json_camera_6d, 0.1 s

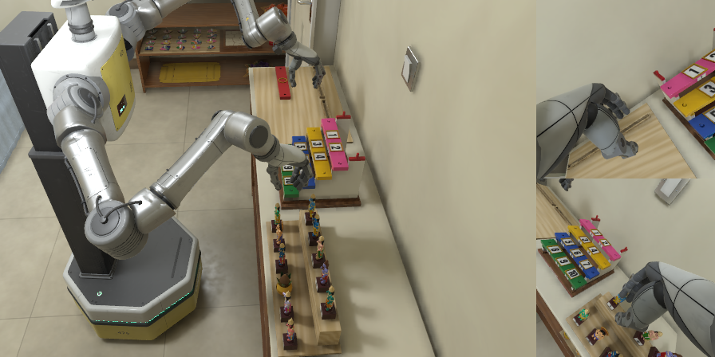R 47 10 1175, -1 73 69, 91 -27 31, 28, tips 15 29 134, 25 73 135, 7 73 135, -11 74 131. L 122 -316 1535, -1 73 69, -100 4 -7, 55, tips 13 -15 134, 25 -87 136, 7 -86 135, -11 -87 131. Base. Camera 1045, 1 -73 -68
{"right": {"position": [0.047, 0.010, 1.175], "rotation": [-0.409, -0.630, 0.660, 0.912, -0.273, 0.305], "gripper": 0.028, "thumb": [0.015, 0.029, 0.134], "index": [0.025, 0.073, 0.135], "middle": [0.007, 0.073, 0.135], "ring": [-0.011, 0.074, 0.131]}, "left": {"position": [0.122, -0.316, 1.535], "rotation": [0.078, 0.686, -0.723, -0.997, 0.043, -0.066], "gripper": 0.055, "thumb": [0.013, -0.015, 0.134], "index": [0.025, -0.087, 0.136], "middle": [0.007, -0.086, 0.135], "ring": [-0.011, -0.087, 0.131]}, "base": [0.000, 0.000, 0.000]}

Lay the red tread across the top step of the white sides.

{"right": {"position": [0.047, 0.010, 1.175], "rotation": [-0.409, -0.630, 0.661, 0.913, -0.272, 0.306], "gripper": 0.028, "thumb": [0.015, 0.029, 0.134], "index": [0.025, 0.073, 0.135], "middle": [0.007, 0.074, 0.135], "ring": [-0.011, 0.074, 0.131]}, "left": {"position": [0.111, -0.337, 1.589], "rotation": [0.078, 0.689, -0.721, -0.997, 0.038, -0.072], "gripper": 0.055, "thumb": [0.012, -0.015, 0.133], "index": [0.025, -0.087, 0.136], "middle": [0.007, -0.086, 0.135], "ring": [-0.011, -0.086, 0.131]}, "base": [0.000, 0.000, 0.000]}
